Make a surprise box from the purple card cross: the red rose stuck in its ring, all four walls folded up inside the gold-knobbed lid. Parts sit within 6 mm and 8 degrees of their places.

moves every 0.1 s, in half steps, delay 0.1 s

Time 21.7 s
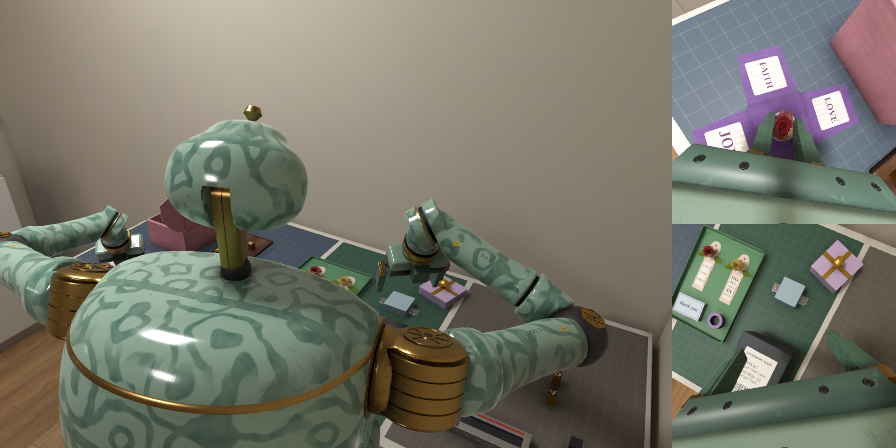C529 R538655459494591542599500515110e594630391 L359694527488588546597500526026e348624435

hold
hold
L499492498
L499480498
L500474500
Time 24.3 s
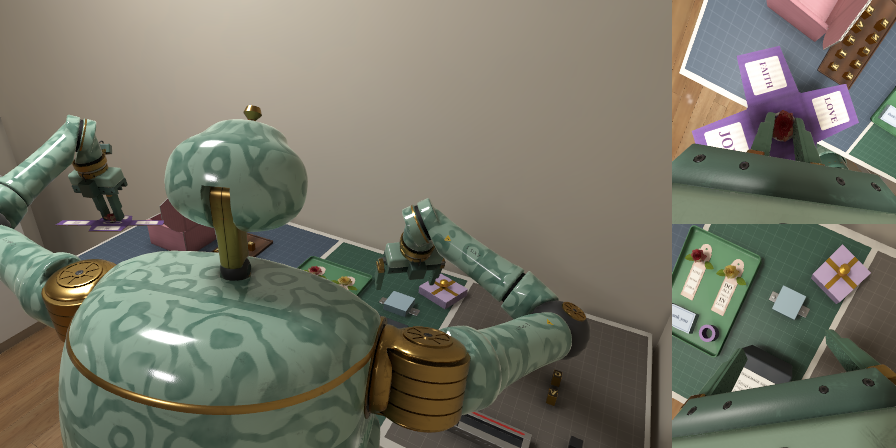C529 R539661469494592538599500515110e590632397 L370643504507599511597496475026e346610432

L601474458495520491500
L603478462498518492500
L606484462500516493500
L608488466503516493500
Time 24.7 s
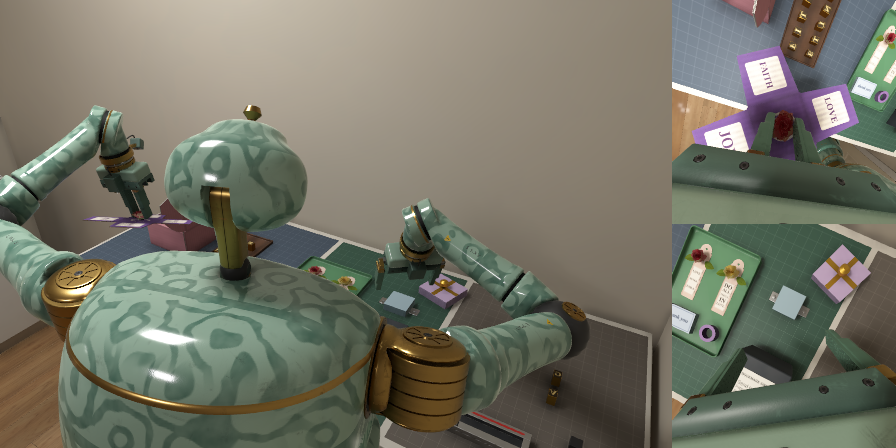C529 R539661469494592538599500515110e590632397 L392636496514599507592490462026e348609435

L610492469505516492500
L609496472505516492500e530500535
L608500475508516493500e533498536
L609502476509514492500
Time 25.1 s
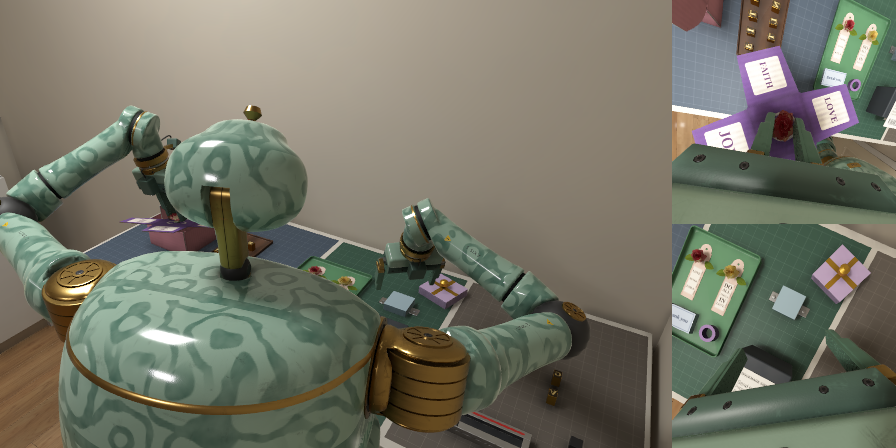C529 R539661469494592538599500515110e590632397 L412635490519598508586487452026e353609442

L610506481509514492500
L612510484512514493500
L613514486515514494500
L612518489515514494500
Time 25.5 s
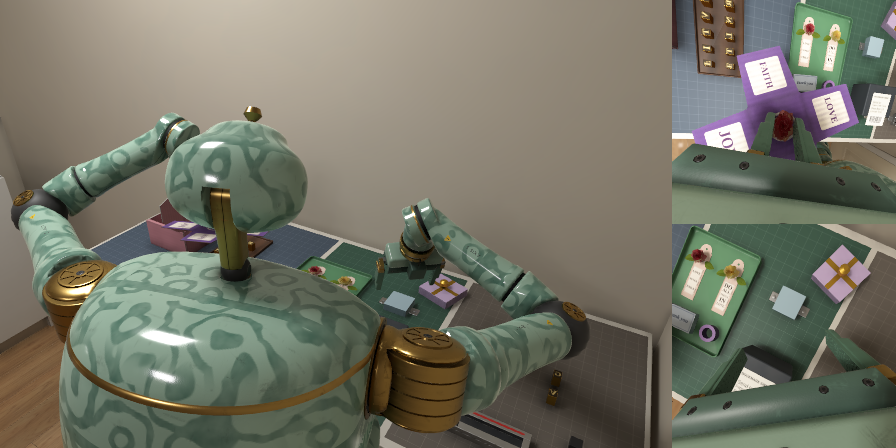C529 R539661469494592539599500515110e590632397 L439636485525596512579487440026e364610452

L610524493515516494500
L608528498518516494500
L609530503519514493500
L602532507519514493500
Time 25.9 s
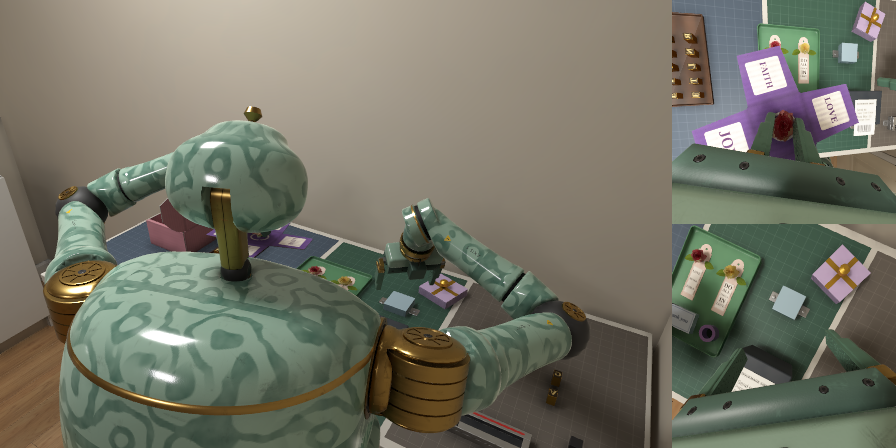C529 R539661469494592538599500515110e590632397 L463641484531593520570492429026e379613461

L591534508518514494500
L568526508514510496500
L544518504510506497500
L523510500
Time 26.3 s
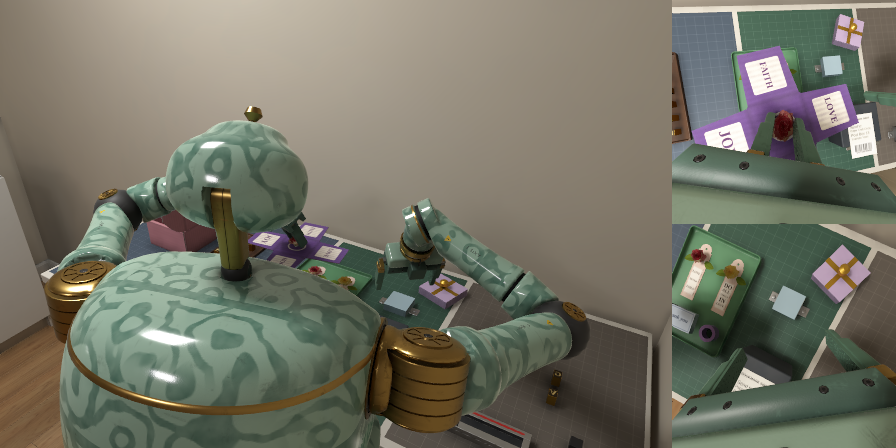C529 R539661469494592538599500515110e590632397 L482647486536589528563499422026e392616465

hold
hold
hold
B500501497
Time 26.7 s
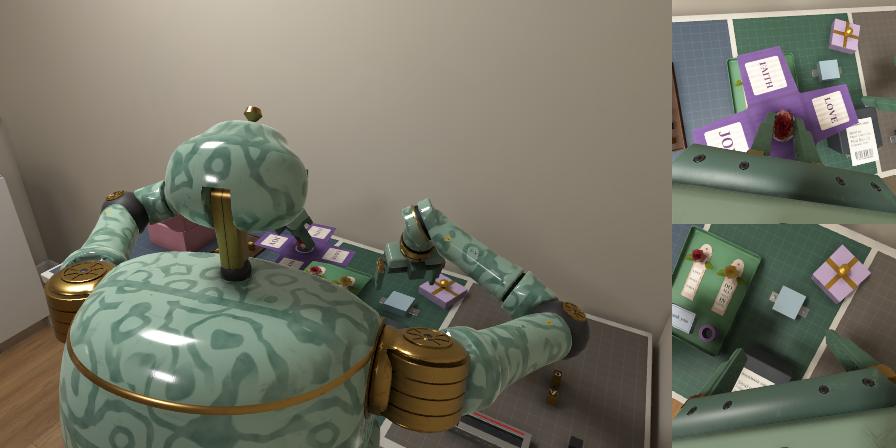C529 R539661469494592539599500515110e590632397 L485648486537588529562500422026e394617466

B502503488
B504505475
B506507462
B507510451
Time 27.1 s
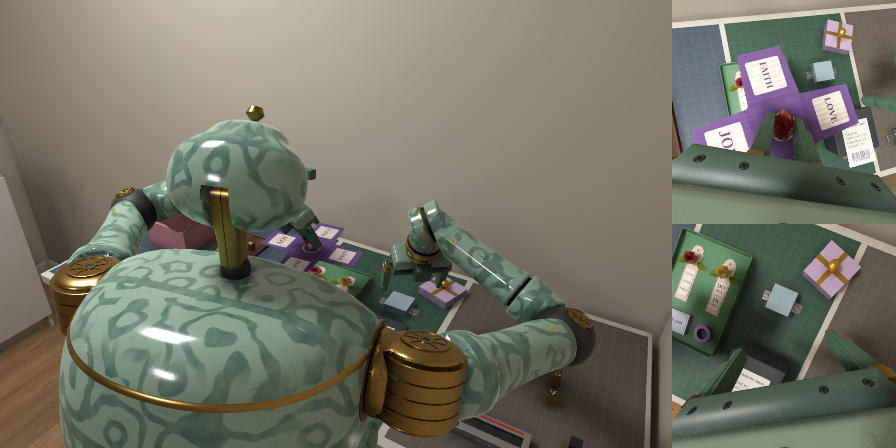C529 R544661466496592539600500509110e590632393 L490648486539588527558500418026e398618470

B509512442
B510513435
B511514430
B512514426
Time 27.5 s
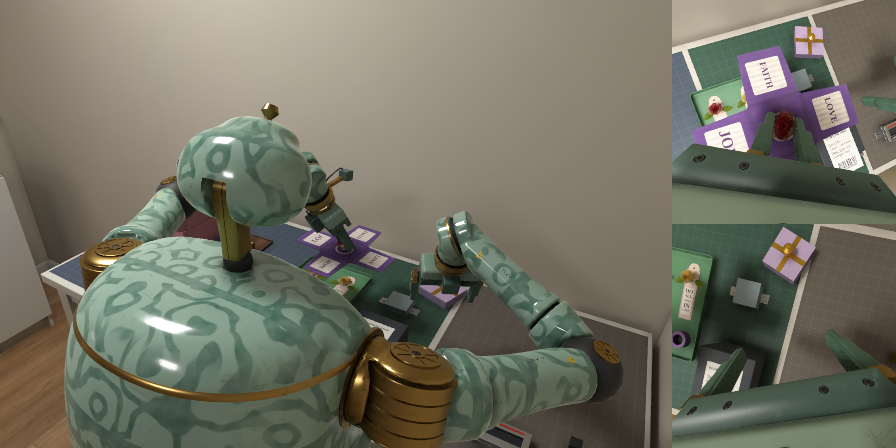C529 R559661455504592539600500491110e592632376 L511648484543588519542500409026e416617484

B512514426
L500498500 B511514428
B510513433
B509512439
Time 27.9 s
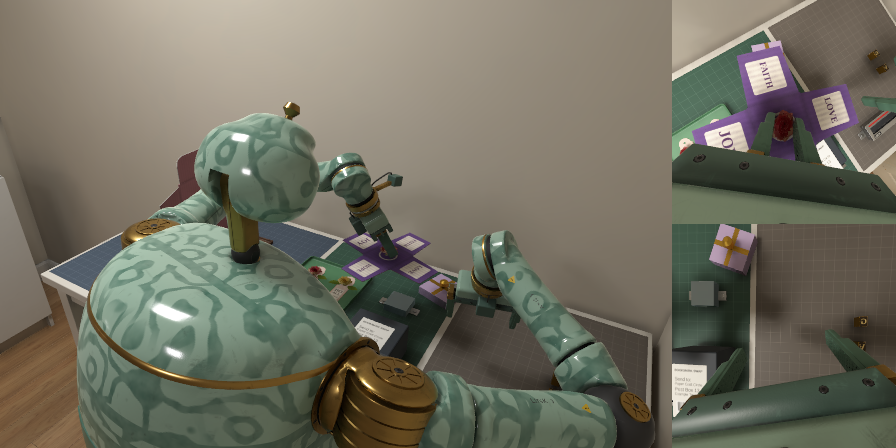C529 R576661438512592537595500469110e590632353 L535648477546588509520500402026e442617498

B508511449
B506509460
B504506471
B503503484
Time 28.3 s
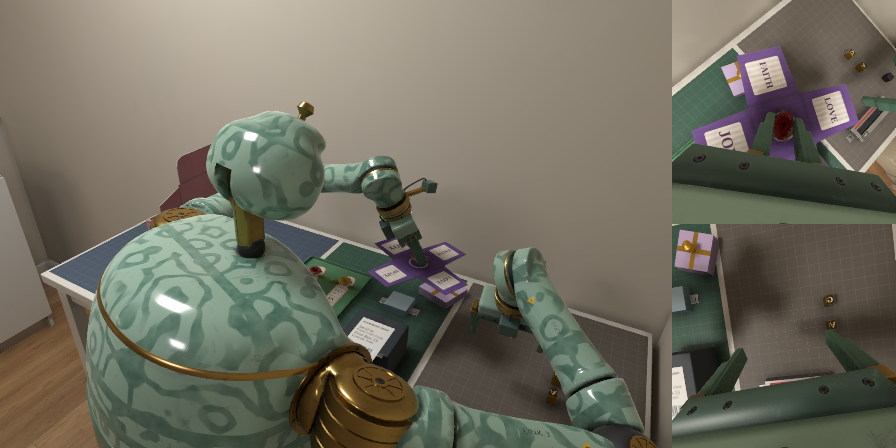C529 R584661425517592535589500455110e584632338 L549648470547588502506500400026e462617505

hold
hold
hold
hold
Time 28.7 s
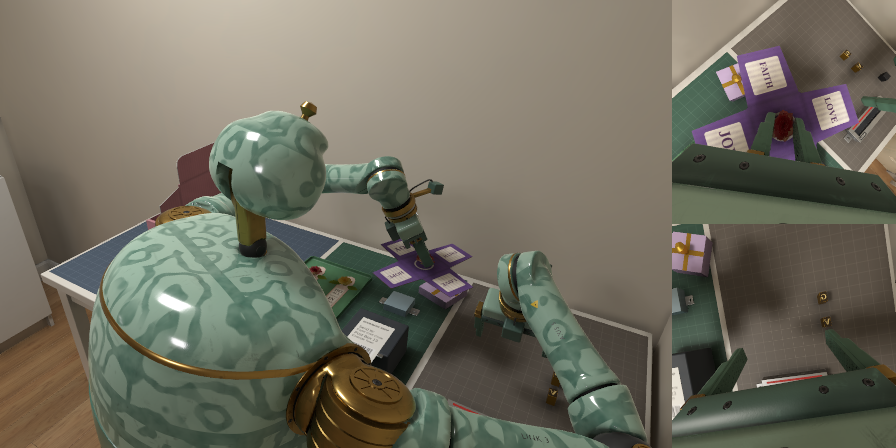C529 R585661424518592534589500454110e583632335 L551648469547588502504500400026e466617506

hold
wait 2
R500504500 L500504500
R500518500e508500498 L500518500e501510506
R500536500e516508495 L500536500e503522510
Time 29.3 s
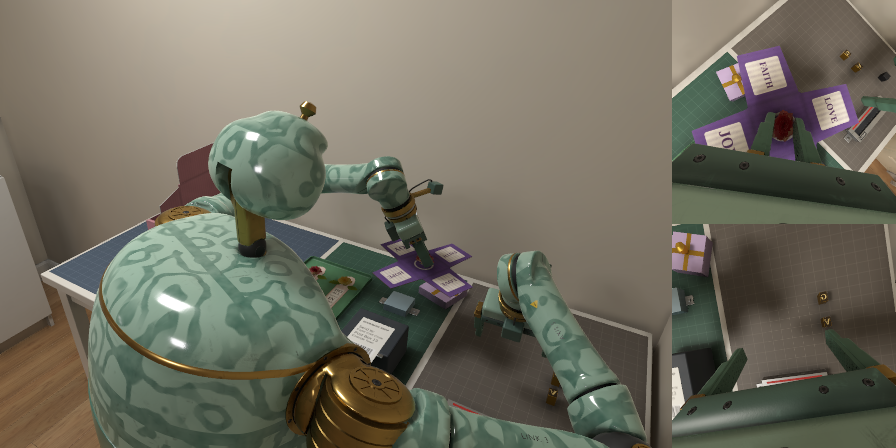C529 R585661424518592534589500454110e583632335 L551649469547588502504500400026e466618506

R500544500498500501500e517520497 L501544502e505532513
R502538499e515524498 L501538502e507532512
R498528497e512518497 L499526498e506524510
R496510498502500499500e507504496 L496508498
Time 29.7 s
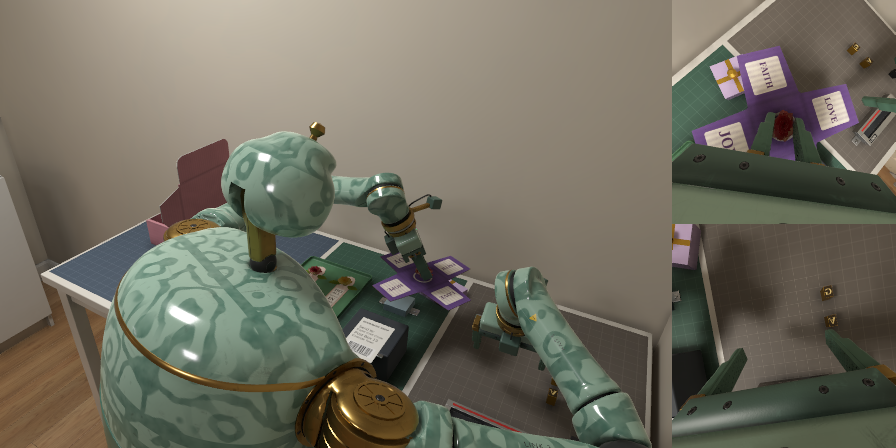C529 R585671424518592534589500454110e587636335 L551658469547588501504499400026e467624508

Re502496496 L496498498
hold
hold
hold
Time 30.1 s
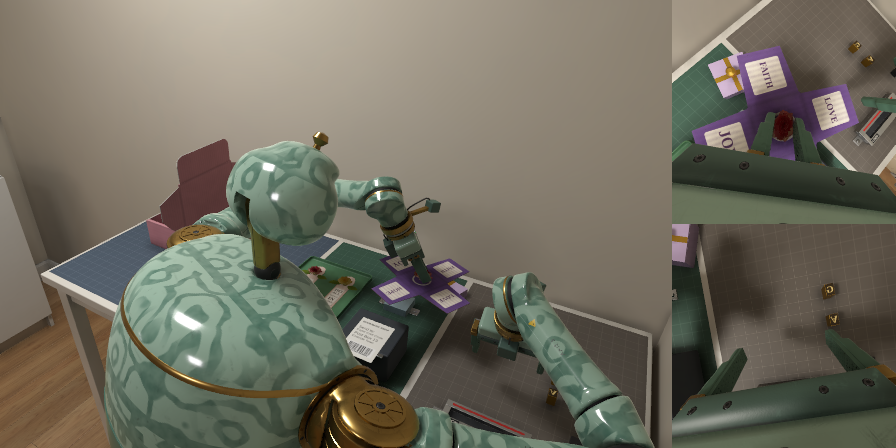C529 R585672423518592535589500454110e588636334 L551659469547588501504500400026e467625509

hold
hold
R507496512502492499460 L516506500500502500500
R517492529503484498460 L535514500
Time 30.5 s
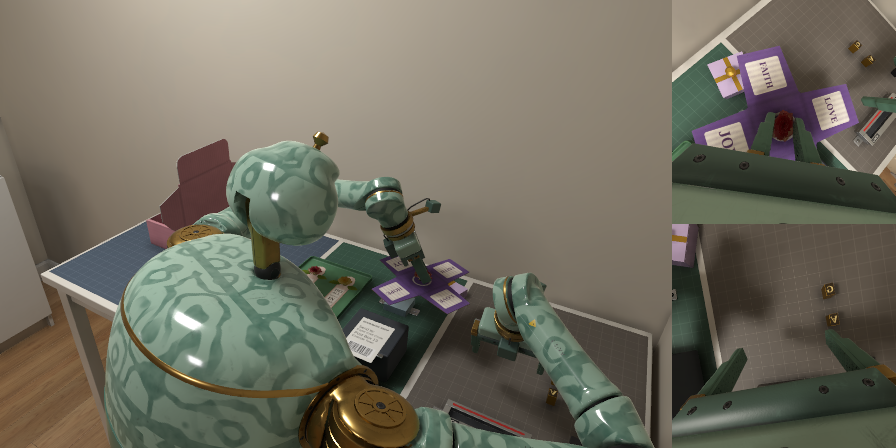C529 R585672424518592535589500455110e588636334 L551659469547588501504500400026e467625509

R527490545507476496460 L559526502500504500500
R532490553509470495460 L577536500500508500500
R534494557509468495460 L585546494500512500500
R536498560509466495479 L581558484501514497500
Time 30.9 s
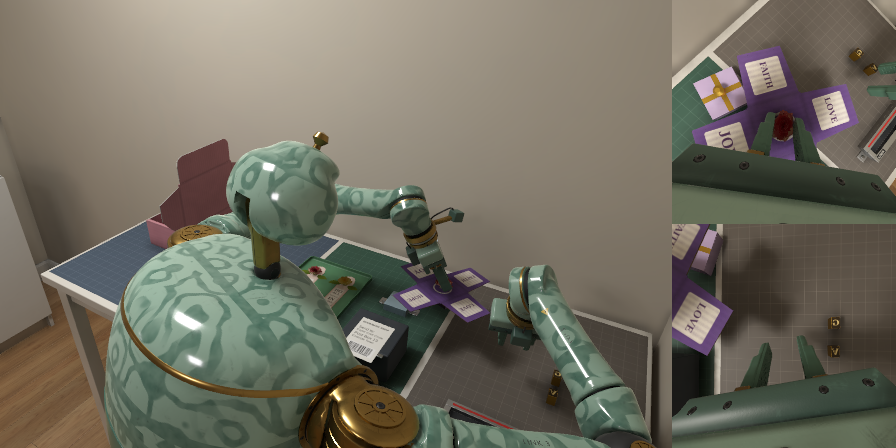C529 R591670434513590542596499473026e588636339 L566666469546589499499499400026e476628505

R535504558509466495500 L561566466501516497500
R535506558510466494500 L539570449499518498500
R535510558510468494500 L517564443499516498500
R534516557510468494500 L502556452500512500500
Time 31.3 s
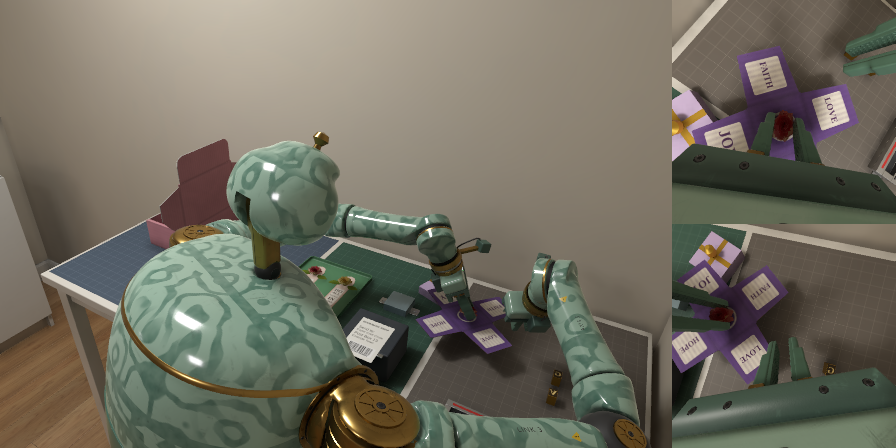C529 R599671447505587550600496498016e587637347 L577681461546589493486499401026e487636496

R532522558510466494500 L497552472
R534526557509466495500 L498550489
R533534555509470495500 L499540498
R530538550509474495500 L497524499
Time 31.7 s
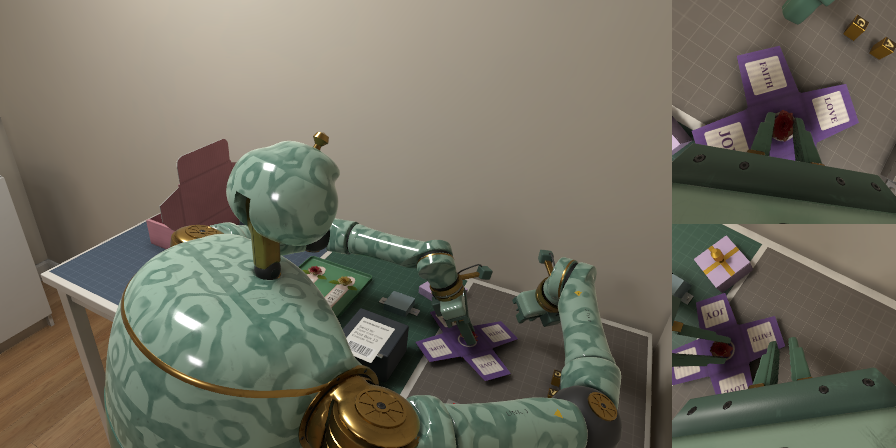C529 R606677460494583555597492523016e585639360 L577692455545589491482499402026e488643493

R517538529505482497500 L497510499
R505530509
R500518500 L499500498500500500500
hold
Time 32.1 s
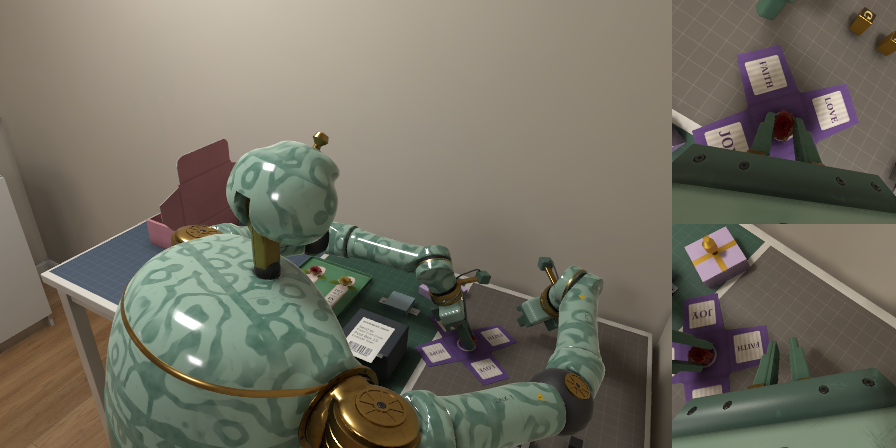C529 R610684465489582557594490533016e581641370 L577694455546588491482499402026e488645493

hold
hold
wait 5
L500500500500500500522
hold
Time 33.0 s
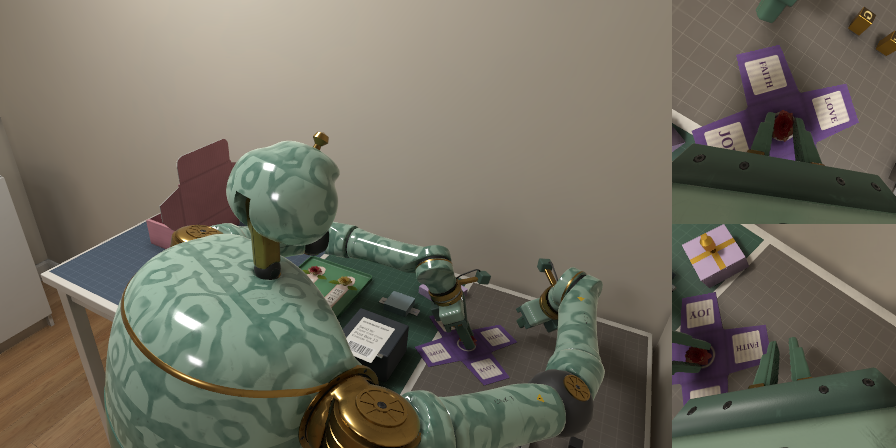C529 R610685465490582557594489532016e581642370 L577694455546588491482499402026e488645493

hold
hold
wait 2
L497490499
L497472499
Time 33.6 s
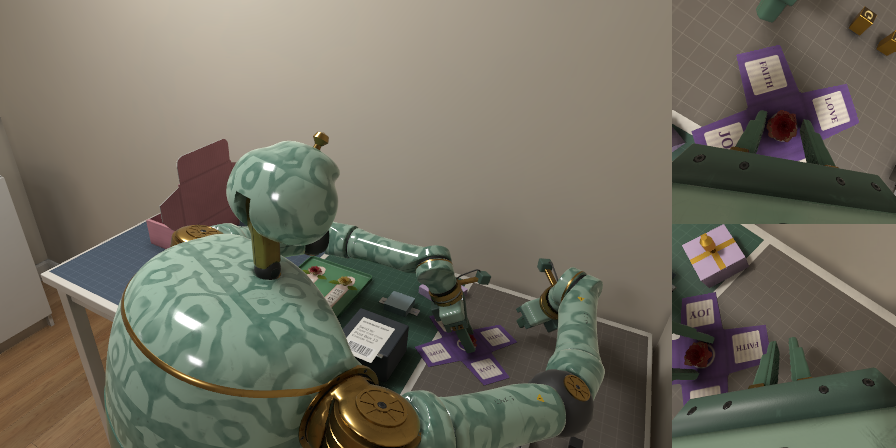C529 R610685465490582557594489532016e581642370 L577695455546589491482499402048e488645493

R497498499 L502466511
L508472533
L509488539
L506504526
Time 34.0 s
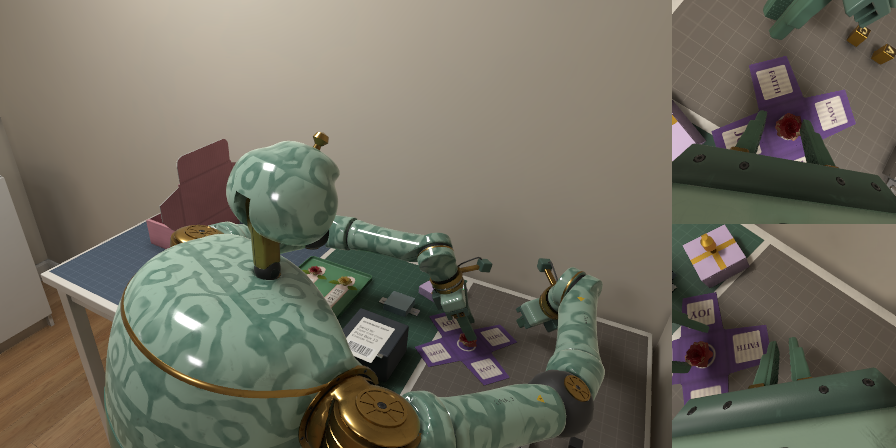C529 R609685465490582557594489532016e581642370 L578689460546589491482499402048e488642494

L503510512
L500508504
L500506500
L499508498
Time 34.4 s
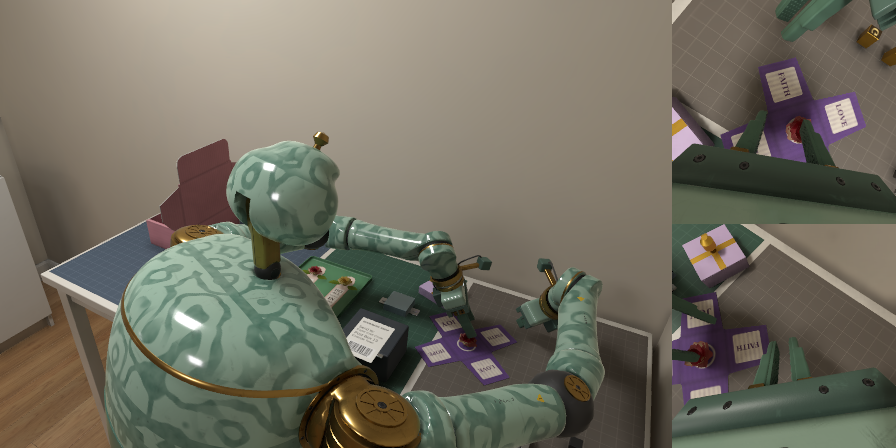C529 R609685465490582557594489532016e581642370 L579690463546588491482499402048e487642495

L499510498
hold
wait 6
L500502500
R500500500 L497496499
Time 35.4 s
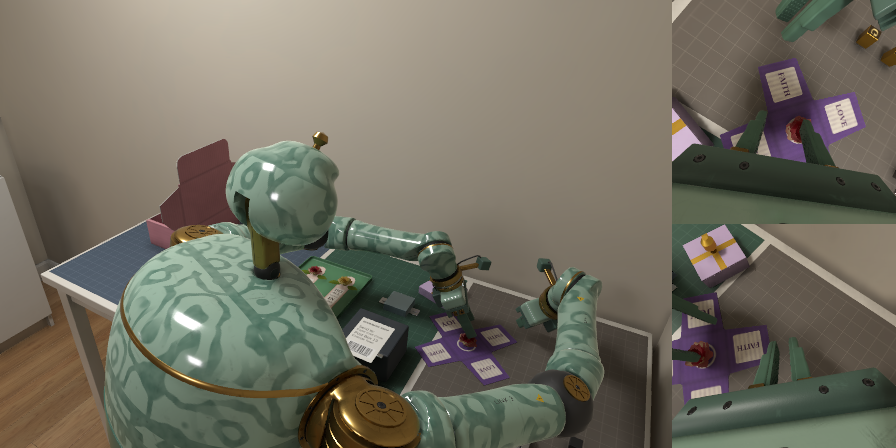C529 R609685465490582557594489532016e581642370 L579690463546588491482499402048e487643495

R498506501502500499500 L489490493501500497500
R498514504 L476488487499500491500
R498522504 L458498481501502486500
R496524505500498500500 L451510476499502482500
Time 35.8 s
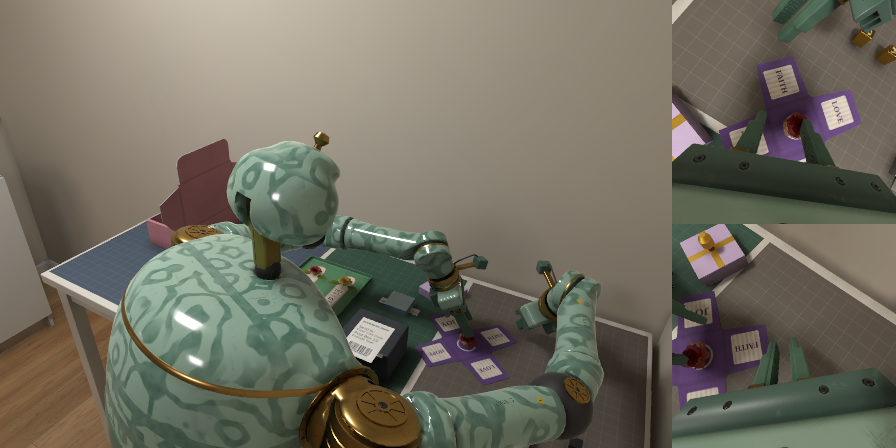C529 R609687466490581557594489532016e581643370 L577689461548587490482499402048e484643497

R496524505 L463524480499500487500
R496520505 L483534491
R498518501 L495532496
R497514499 L497524499
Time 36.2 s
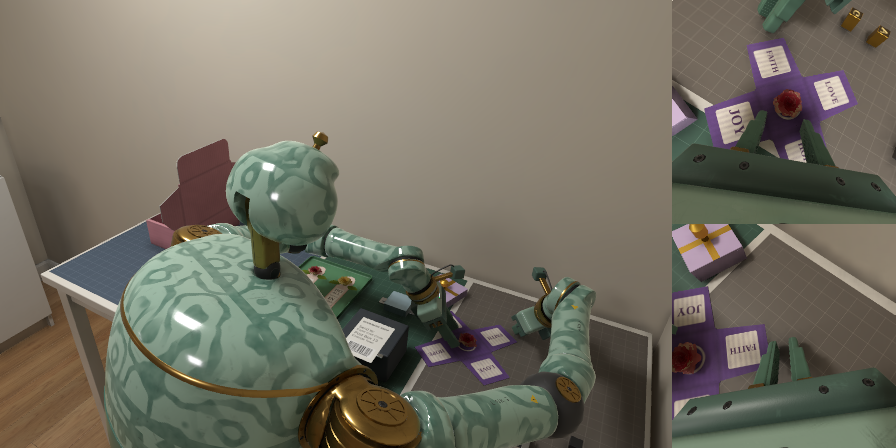C529 R609692467489581557594489533016e579645372 L569694457556582490481500402048e476649500

R495506499 L497514499
R495504499
R492504498
R488504496
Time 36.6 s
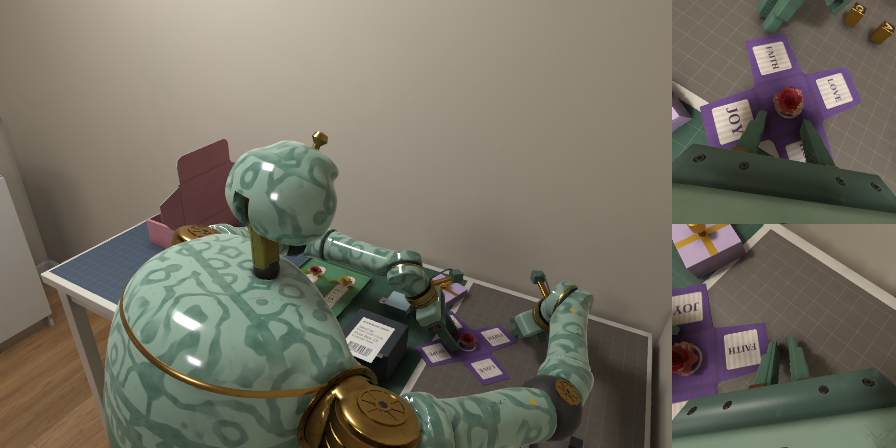C529 R608693467490581558594488533015e579646371 L569695457557581490481500402048e476650500

R488504496
R492502498
R495500499498498501500
R495498499
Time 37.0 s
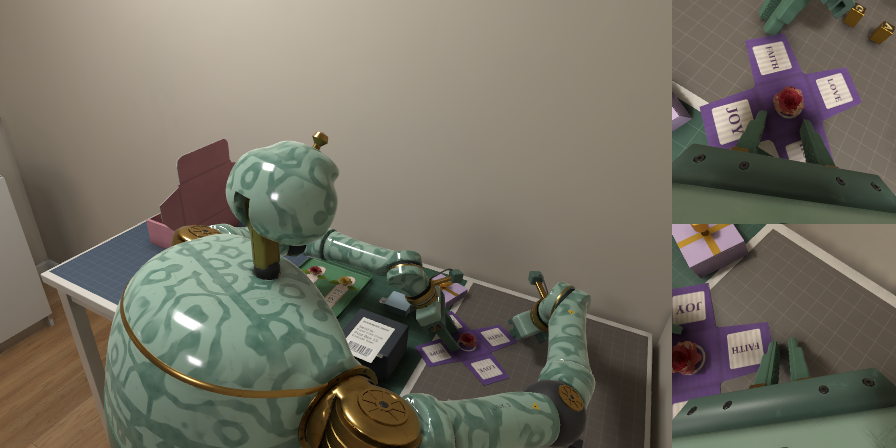C529 R607693466490581558594488533014e580647369 L569695457557581489481500402048e476650500

R495492499
R495484499
R492478498499500503500
R490476499499500505500
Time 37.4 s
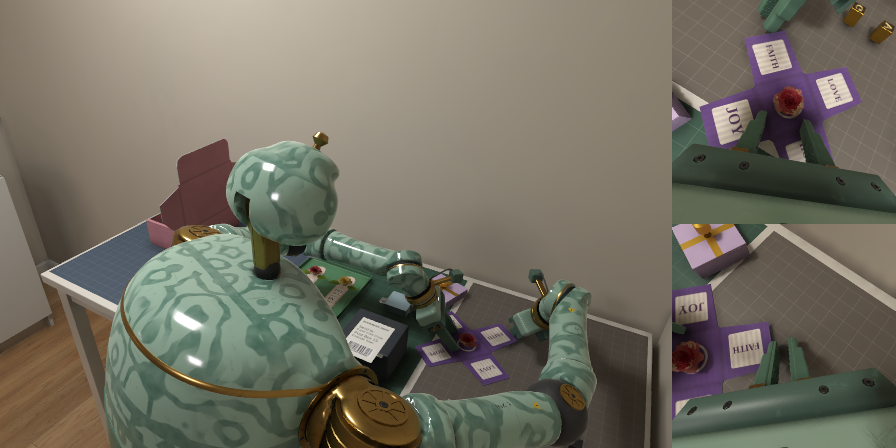C529 R607691466490581558594488533015e580646369 L569695457557581489481500402048e476650500

R489476497497500507500
R489480497497498507500
R496502500
R507526503500500504500
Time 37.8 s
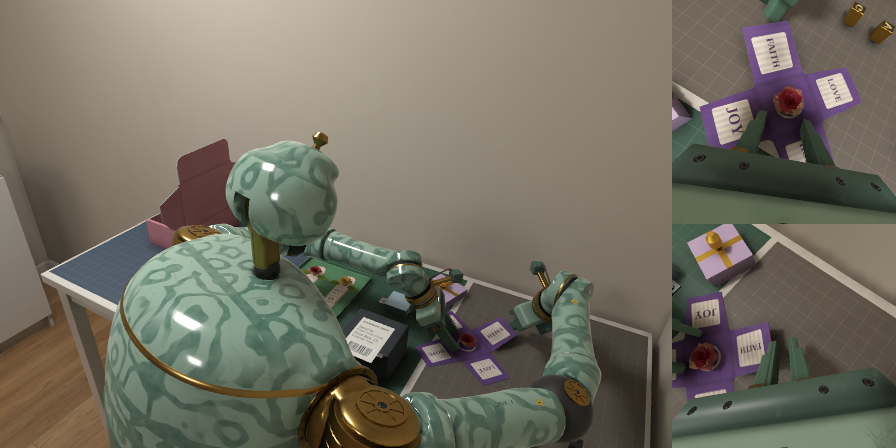C529 R606686466488582557594491533015e581643369 L569695457557581489481500402048e476650500

R510534506
R509530504498500504500
R504516502
R500506500 L498514501499500503500
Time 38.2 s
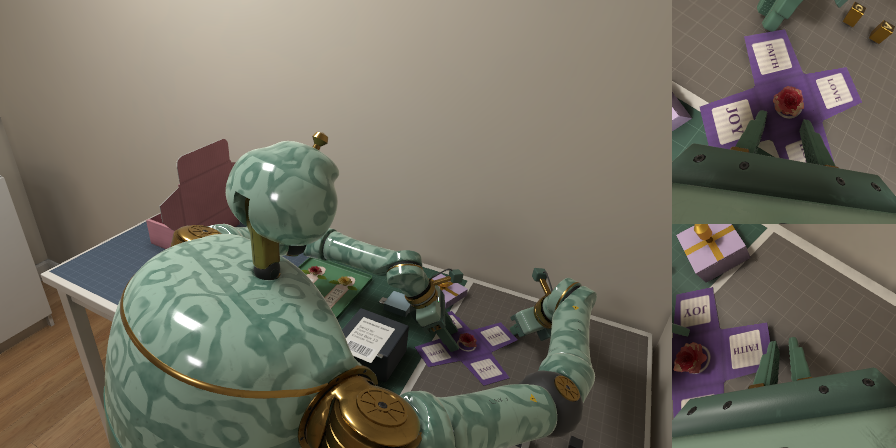C529 R607693466486582556594493533016e579645373 L569695457557581489481500402048e476650500

R496502498
R493500497499500503500
R495494499496500509500
R495488499495500515500
